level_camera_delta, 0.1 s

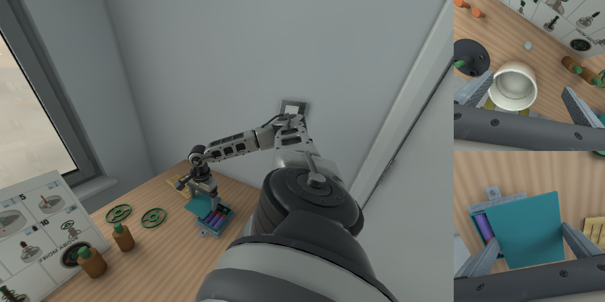R -93 462 433, 0 100 0, -84 0 54, 98. L -421 272 79, 0 100 0, 26 0 97, 110. Base. Camera 1333, 0 48 88, 100 0 0

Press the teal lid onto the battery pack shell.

R506504507500500500488 L500500500 B500500500
